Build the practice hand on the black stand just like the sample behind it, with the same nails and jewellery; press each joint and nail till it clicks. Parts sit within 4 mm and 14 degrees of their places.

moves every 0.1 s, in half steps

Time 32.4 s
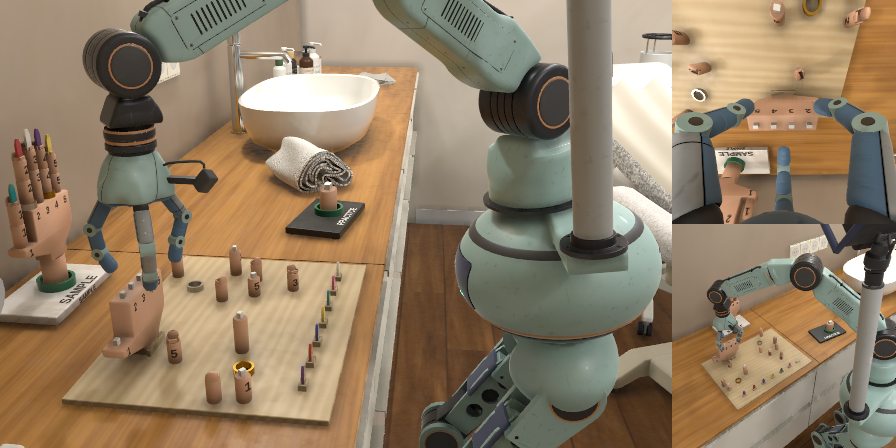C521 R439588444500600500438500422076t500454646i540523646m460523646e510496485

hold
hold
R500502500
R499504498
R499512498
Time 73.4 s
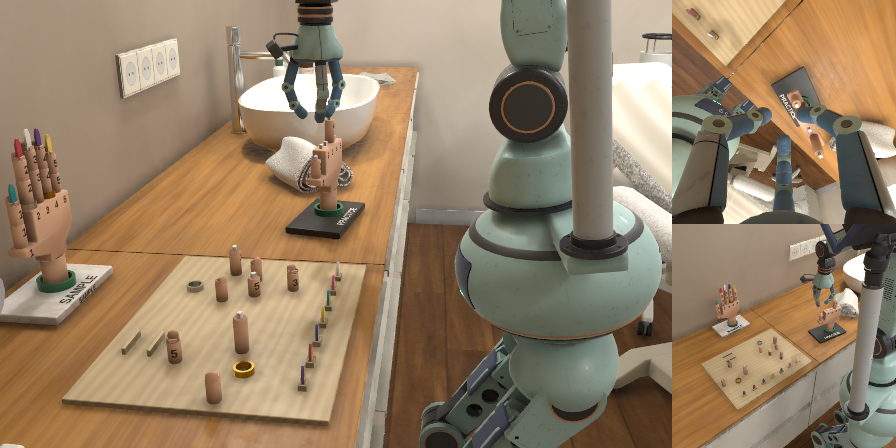C521 R492560540500600501478499597034t500475646i522512646m479512646e567458520

R480510385496502500500
R480514385
R478516386
R479520387
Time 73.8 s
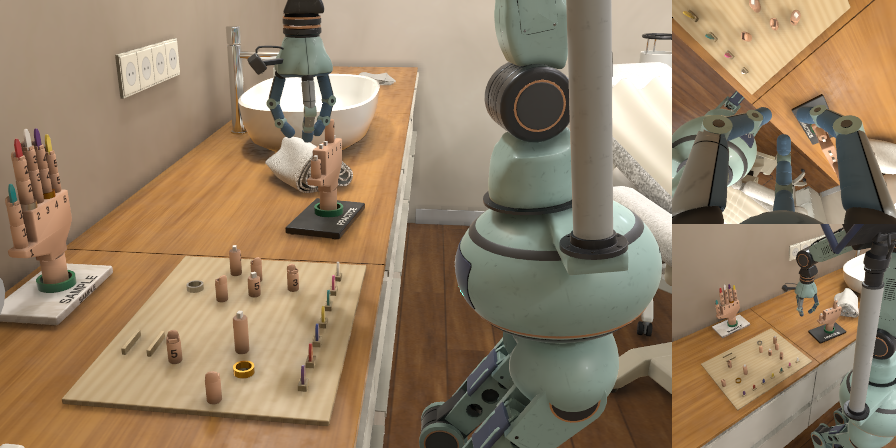C521 R488563515500600501478499598034t500475646i522512646m479512646e564458520

R479522387
R478524390
R480526389
R480530389
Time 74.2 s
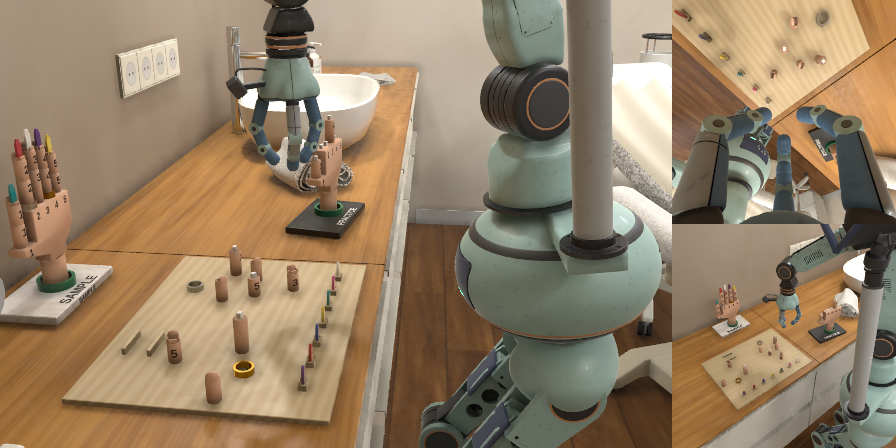C521 R483568491500600501478499598034t500475646i522512646m479512646e553461516

R478534390
R478538392498502501500
R479540394
R479546394
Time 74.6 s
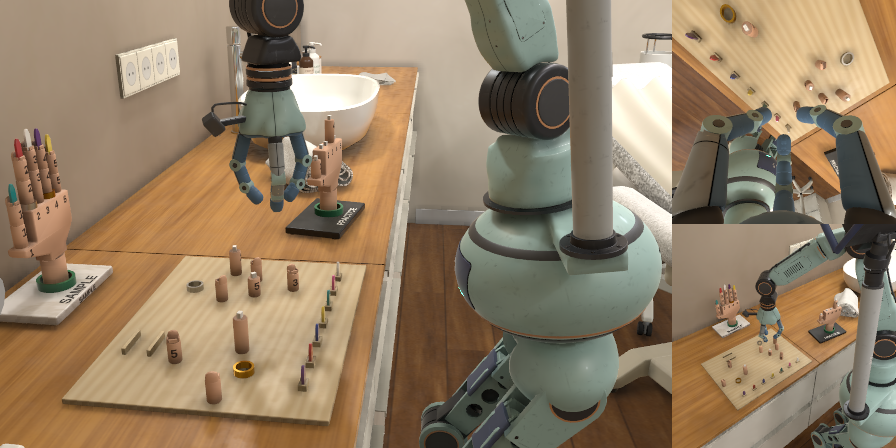C521 R478575467500600501479499598034t500475646i522512646m479512646e541466505

R481552397
R480558402
R482562406
R484566416
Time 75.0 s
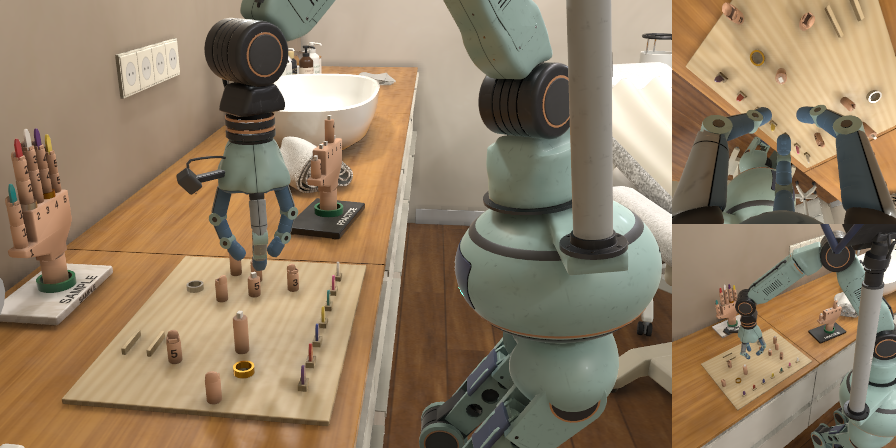C521 R474588445500600501479499598034t500475646i522512646m479512646e529476491

R484570426
R488568440
R491564452
R493552468
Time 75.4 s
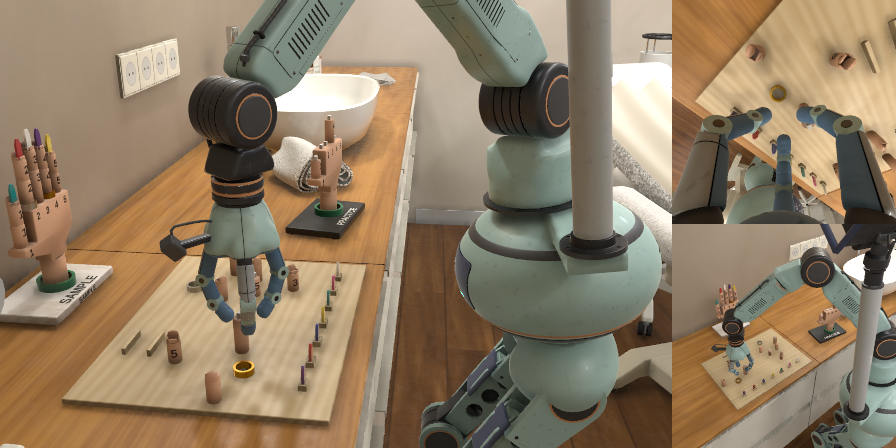C521 R472602432500600501479499598034t500475646i522512646m479512646e522487480

R493542479
R497526488
R500514494
R499506498
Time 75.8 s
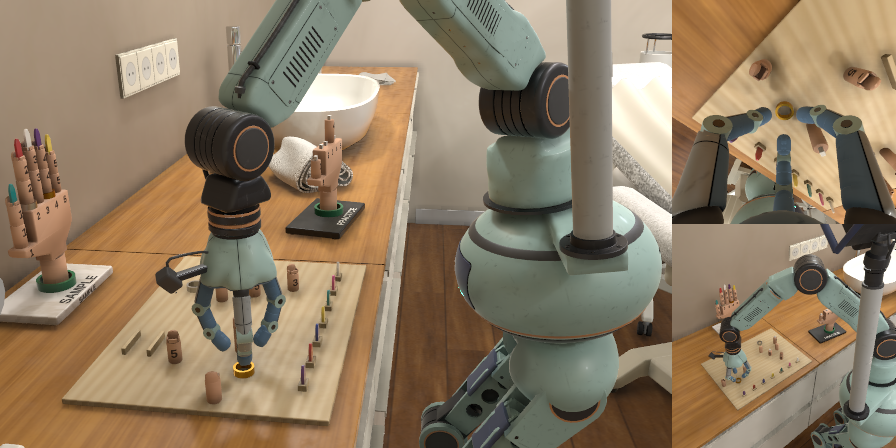C521 R471608428500600500479500598034t500475646i522512646m479512646e520491476

hold
R500502500
hold
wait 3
R500502500
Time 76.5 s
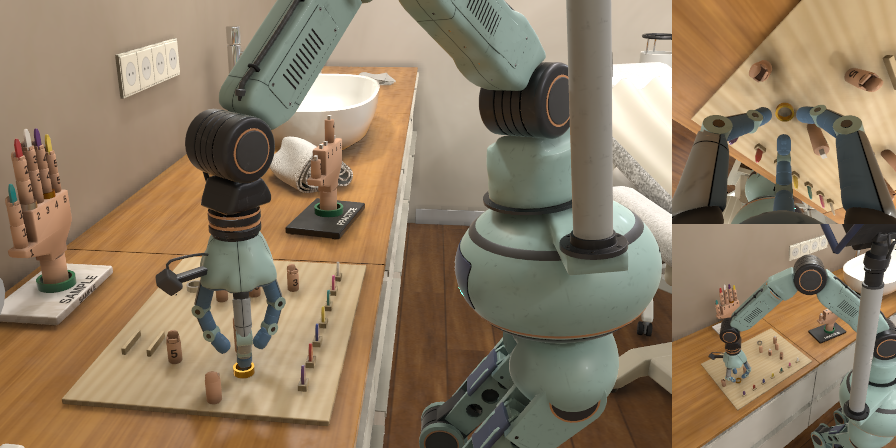C521 R471609428500600500479500598034t500475646i522512646m479512646e519492476

R499506503
R499514503
R499520503
R498522501
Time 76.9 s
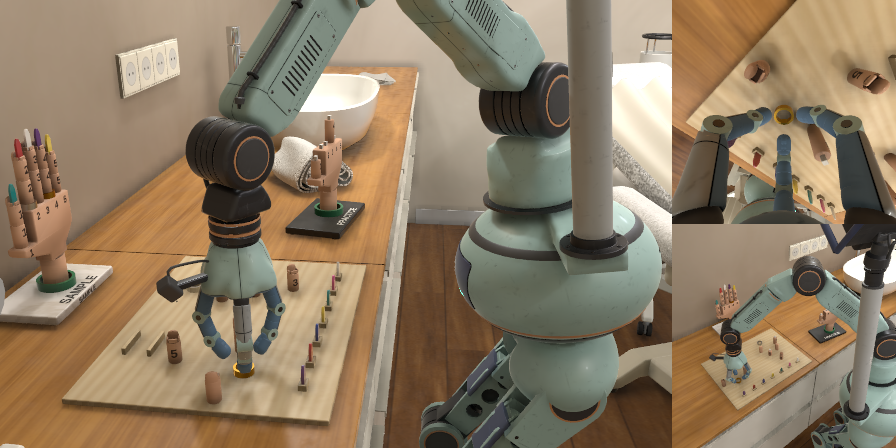C521 R471611429500600500479500598034t500475646i522512646m479512646e518493476

R500522500
R500516500
R500508500
R500504500
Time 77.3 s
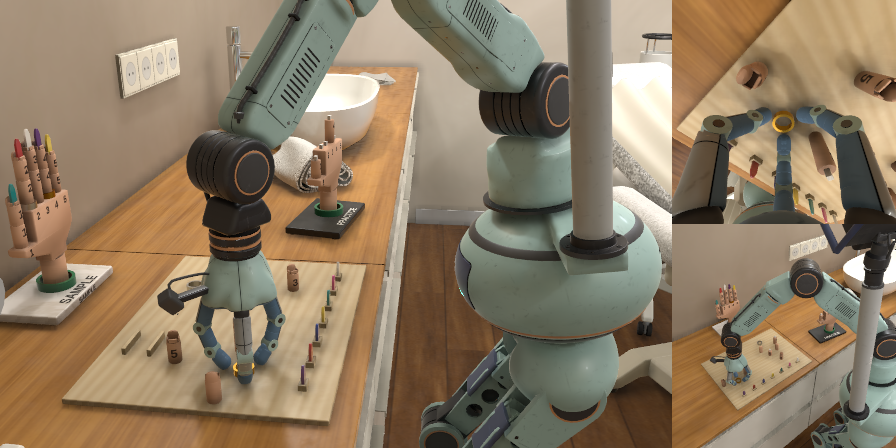C521 R471615429500600500479500598034t500475646i522512646m479512646e517495475

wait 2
R500500500
Rt500504500i496498500m503498500
hold
Rt500504500i496498500m504498500
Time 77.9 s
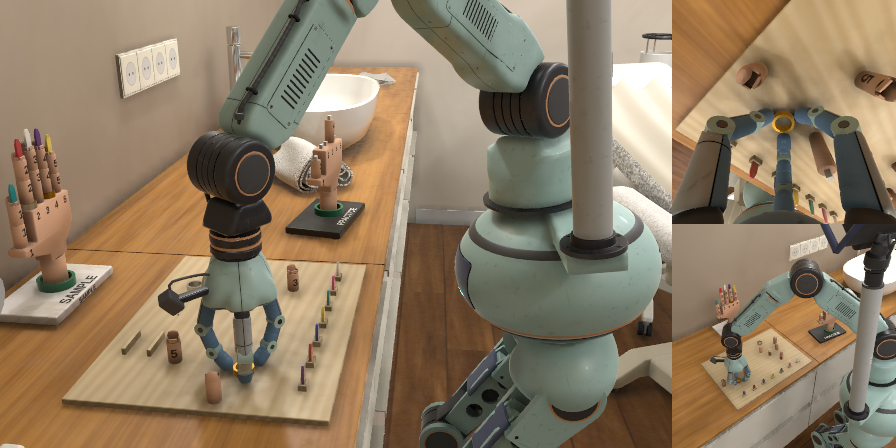C521 R471615429500600500479500598028t500479646i519511646m481511646e517495475

Rt500504500i496498500m504498500
Rt500504500i496498500m504498500
Rt500502500i496498500m501499500
R500500500i497498499m502499499
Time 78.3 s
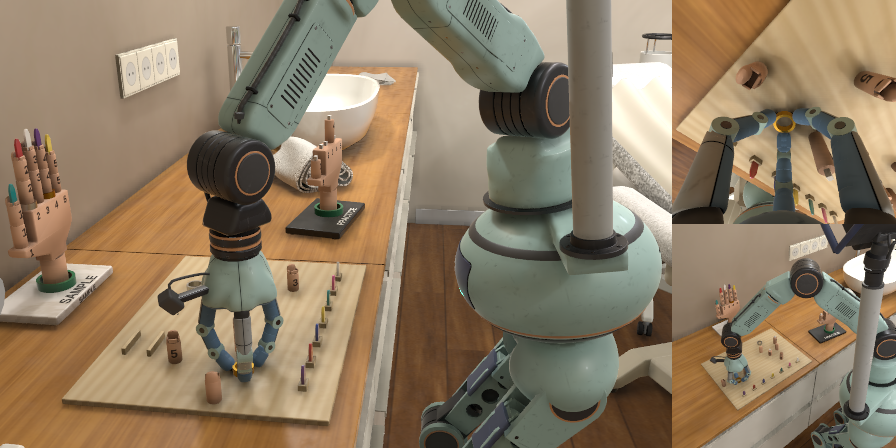C521 R471615429500600500479500598024t500481647i518510647m482510647e517495475

Rt500504498i494497497m506497497
hold
Rt500505498i494497497
Rm506497498
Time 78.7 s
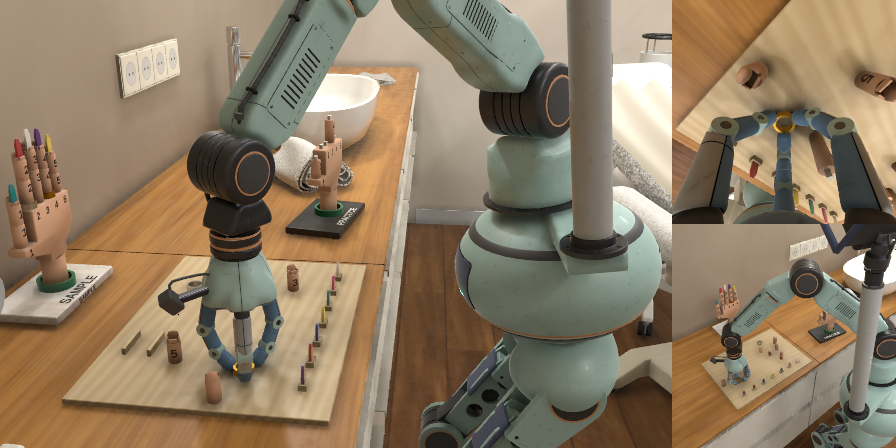C521 R471615429500600500479500598022t500481646i516510646m483510646e517495475

hold
Ri495496498
hold
R500498500
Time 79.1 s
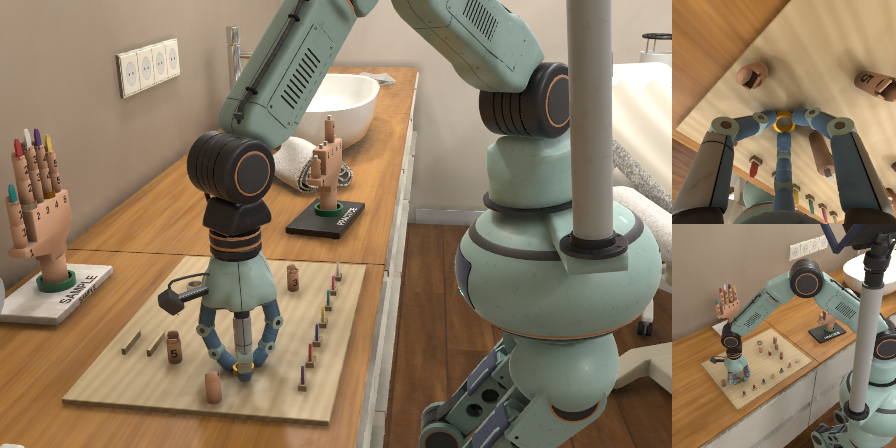C521 R471615429500600500479500598022t500481646i517510647m483510646e517495475

R500494500
R499482503
R496466506
R494446516
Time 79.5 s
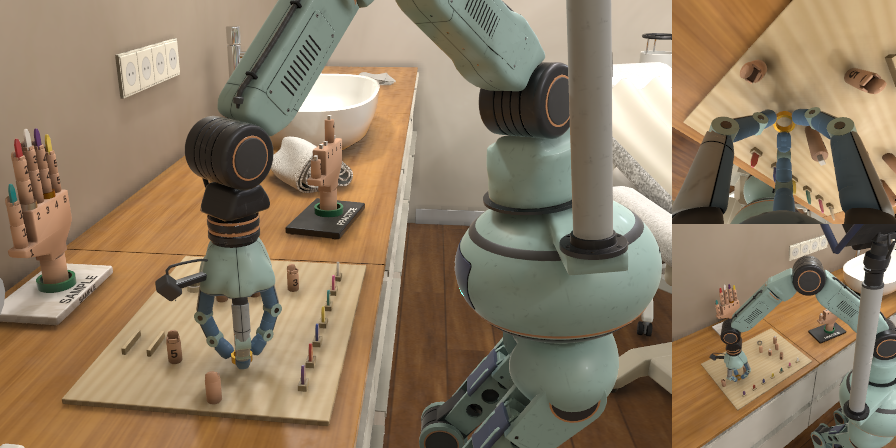C521 R470609430500600500479500598022t500481646i517510647m483510646e518492476

R490432528
R491422545
R493418561
R498422577
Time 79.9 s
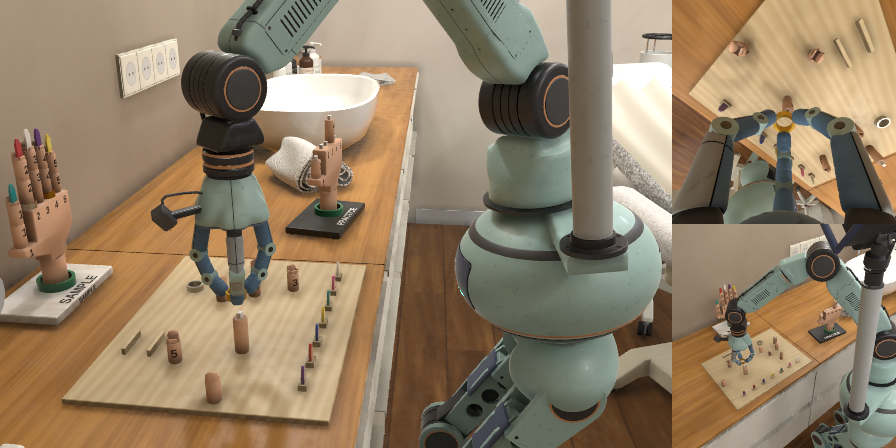C521 R469592441499600500479500598022t500481646i517510647m483510646e524482486

R501432586
R505440595
R510446600
R511450604
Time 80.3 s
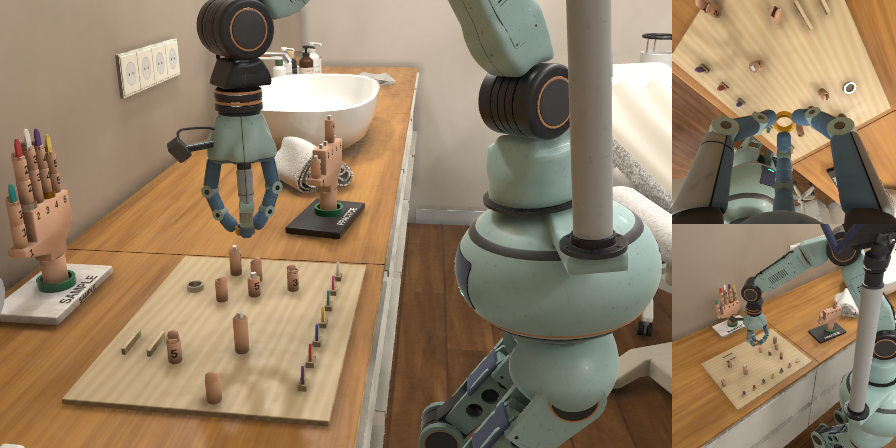C521 R470579462499600499479500598022t500481646i517510647m483510646e532471500

R512458606
R514462607
R517464608
R517468608
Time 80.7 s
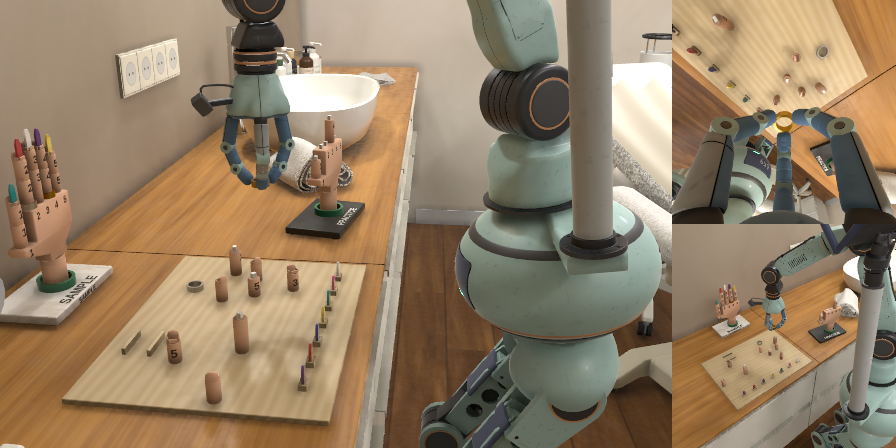C521 R474570486499600499479501598022t500481646i517510647m483510646e543464511

R517472608
R519474611
R520476611
R523478612
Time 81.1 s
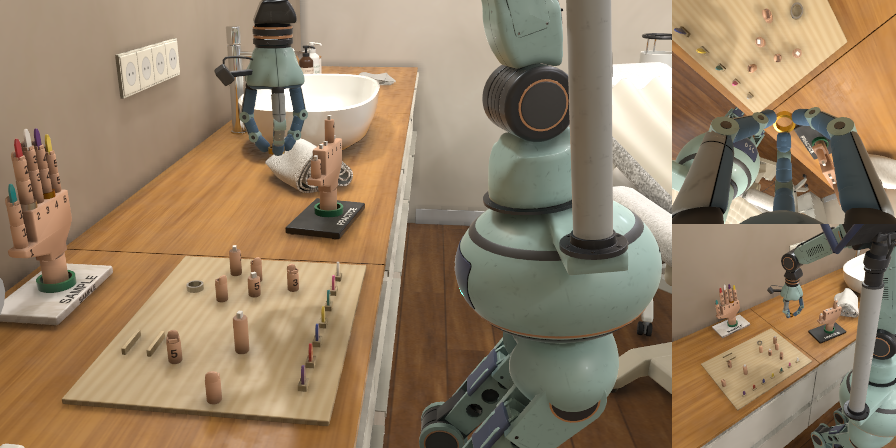C521 R478565510500600499479501598022t500481646i517510647m483510646e553461518

R523480612
R523482612
R526484613
R528488614
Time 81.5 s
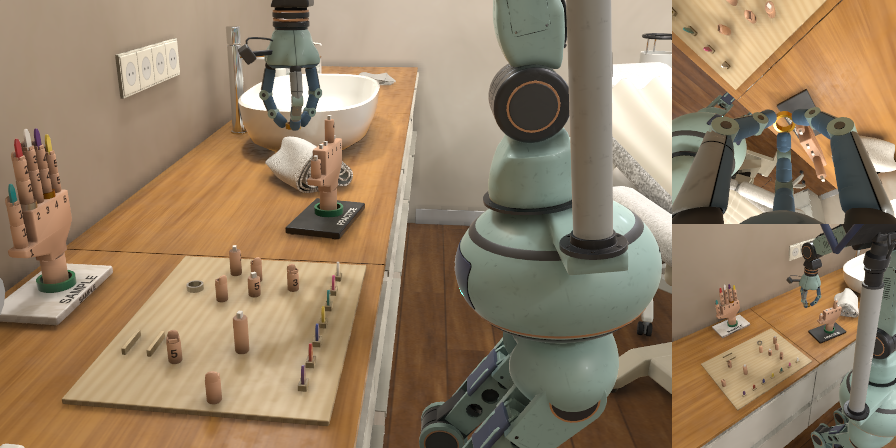C521 R484561534500600499479501598022t500481646i517510647m483510646e560459521

R530490613
R530492609
R529496601
R532500593
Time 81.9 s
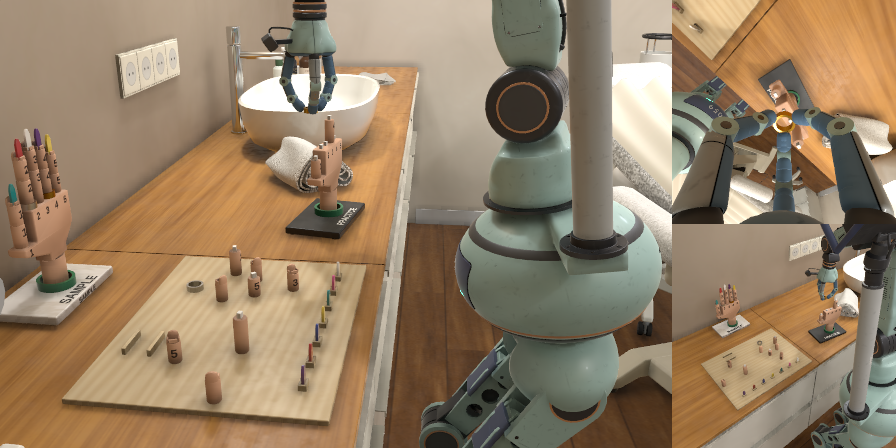C521 R491559557500600499479501598022t500481646i517510647m483510646e561459522

R533504579
R529506559
R524508542
R517508525
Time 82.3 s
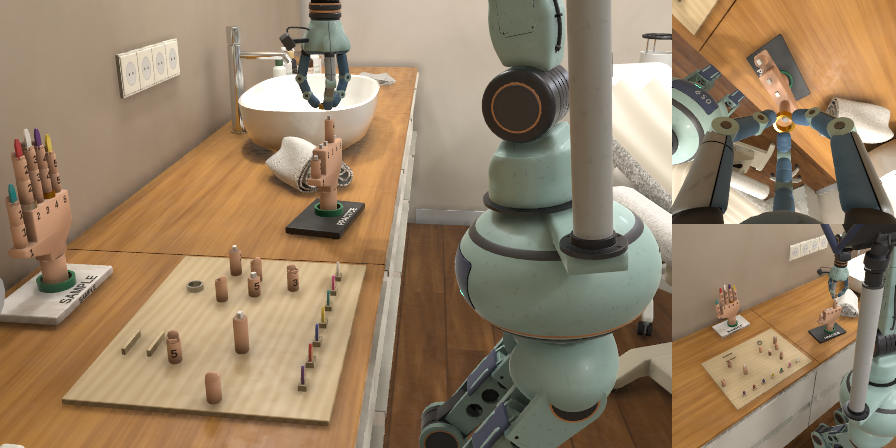C521 R497560569500600499479501598022t500481646i517510647m483510646e560459523

R512506512
hold
hold
R500500500502502499500m506496497
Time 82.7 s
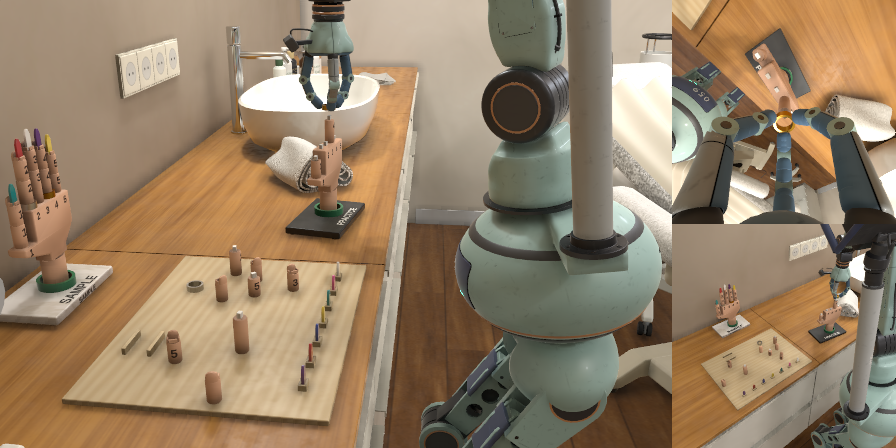C521 R498561570500600500479500598022t500481646i517510647m483510646e561459523

hold
hold
hold
hold
R500502500
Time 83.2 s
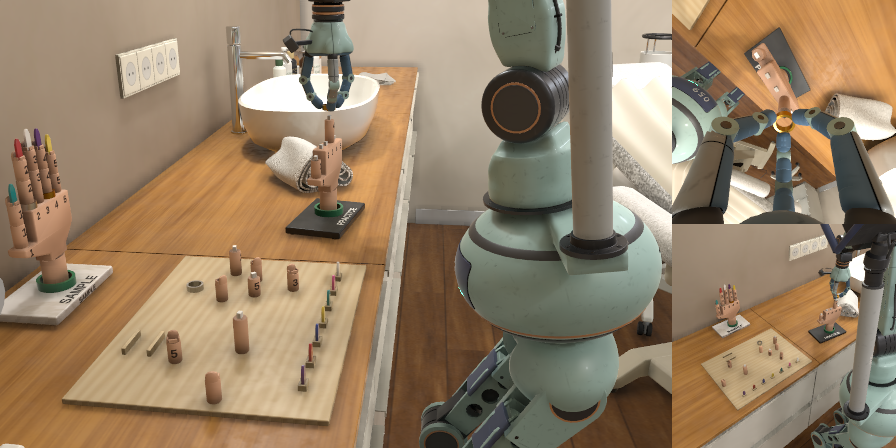C521 R498561570500600500480500598022t500481646i517510647m483509646e561459523

R500504500
R501508502
R501512502
R500516500
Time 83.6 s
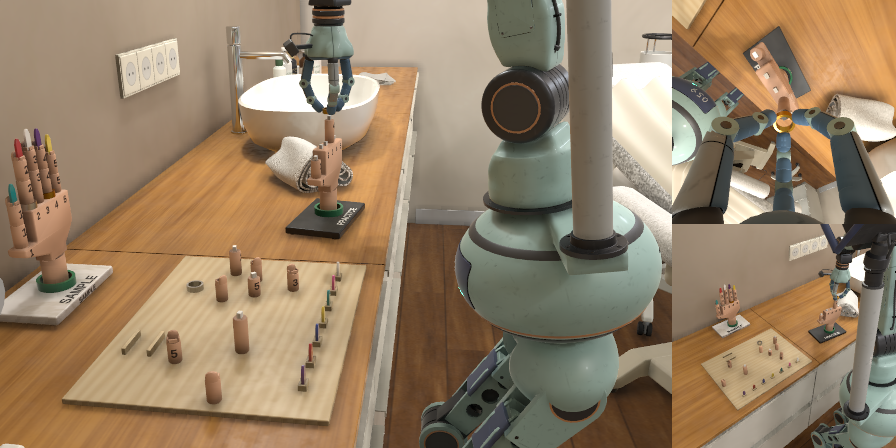C521 R499563570500600500480500598022t500481646i517510647m483509646e560459524

R500520500
R500524500
R500528500
R500534500
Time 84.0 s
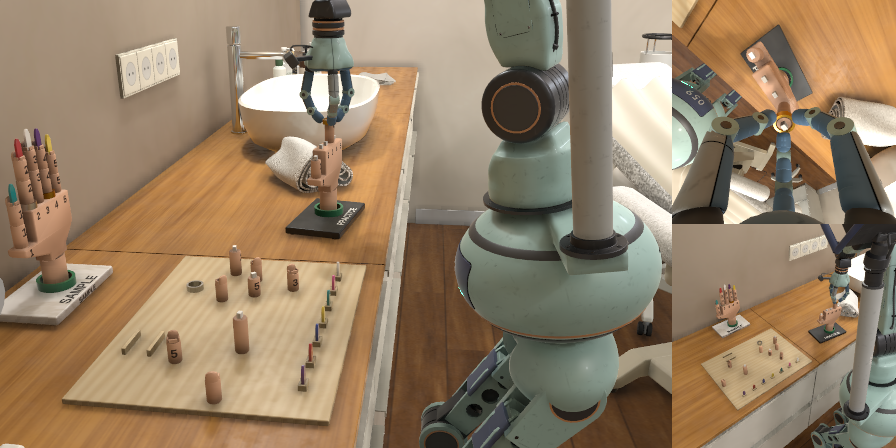C521 R498569570500600500480500598022t500481646i517510647m483509646e558460525

R500538500
R500536500
R500528500
R502518499
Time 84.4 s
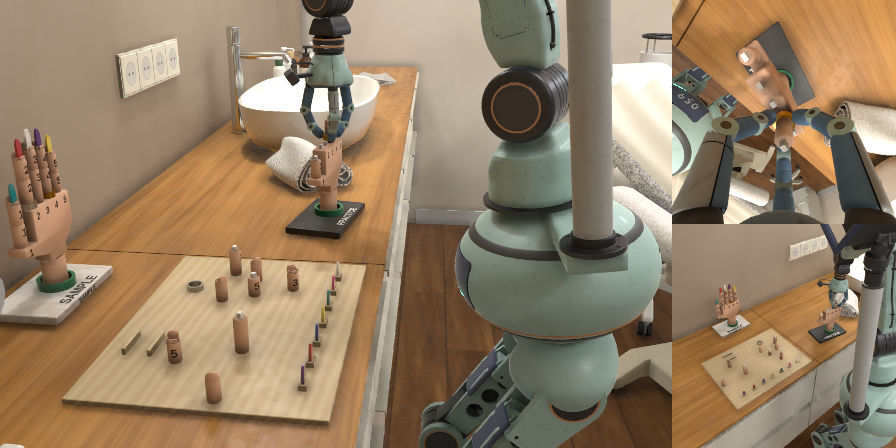C521 R499576570500600500480500598022t500481646i517510647m483509646e554461528

R500510500
R500504500
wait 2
R500500500t500502499i497498499m503499499
Rt500499500i499500500m501500500
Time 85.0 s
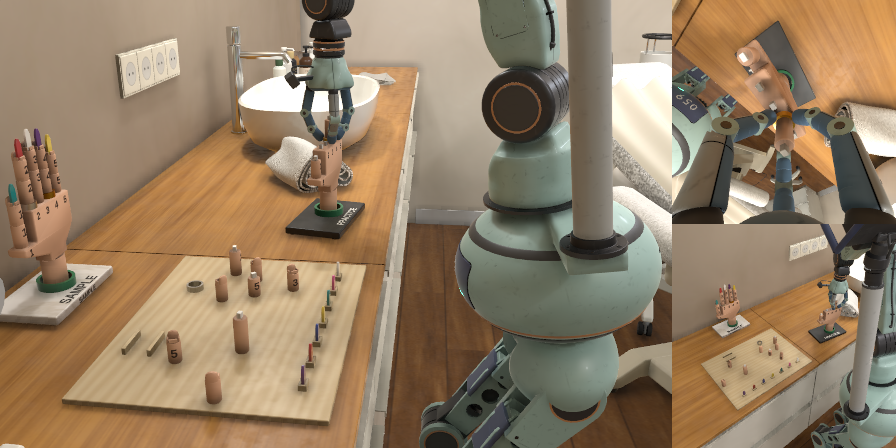C521 R499577570500600500480500598022t500481646i517510647m483509646e553461528

Rt500498500i502501500m498501500
Rt500496500i504502500m496502500
Rt500496500
Ri503502500m497502500
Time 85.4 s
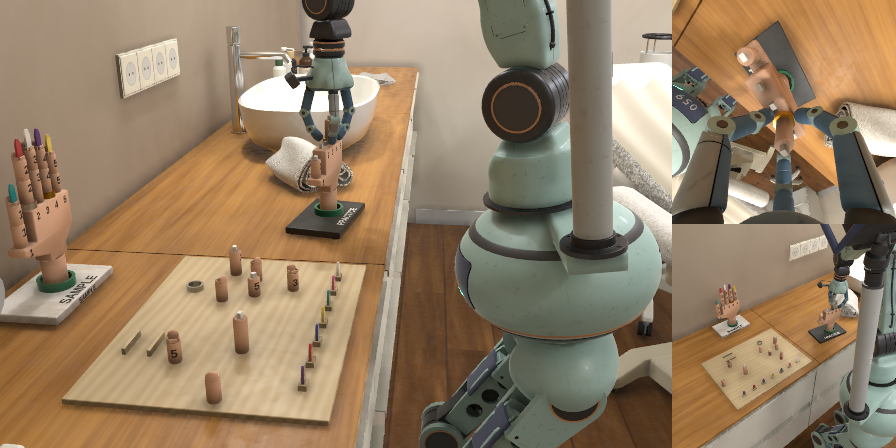C521 R499577570500600500480500598030t500477647i520511647m480511646e553461528

Rt500498500
hold
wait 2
R500494500
R500484500
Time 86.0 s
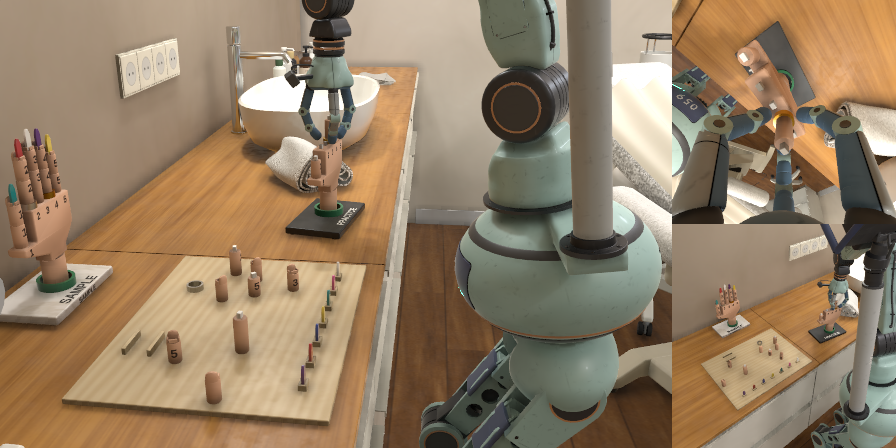C521 R499576570500600500480500598034t500475647i521512647m479512646e554461528

R500472500
R500464500
R499454498500498500500
R498448494
